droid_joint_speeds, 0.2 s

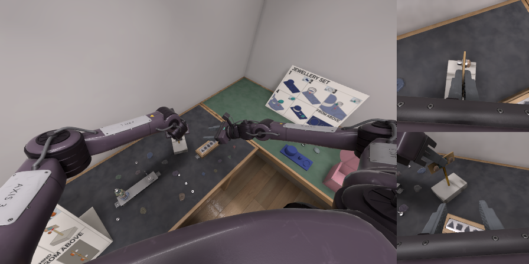R joints 57 65 -93 96 -8 8 -118, 555 -190 999, 53 62 -58, 76 -64 1, 55. L joints 75 5 -102 67 -51 -39 -37, 617 -35 982, 57 0 -82, 0 -100 0, 3. Torso joints 898. Base. Head -15 52. Camera 130 -22 1602, 59 -16 -79, -26 -97 0

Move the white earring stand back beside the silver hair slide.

[0.00, 0.01, 0.00, 0.01, 0.00, -0.01, 0.00, 0.50, 0.04, 0.05, 0.05, 0.10, -0.09, -0.02, 0.05, 1.00, 0.000, 0.000, 0.000, 0.00, 0.00, 0.00]
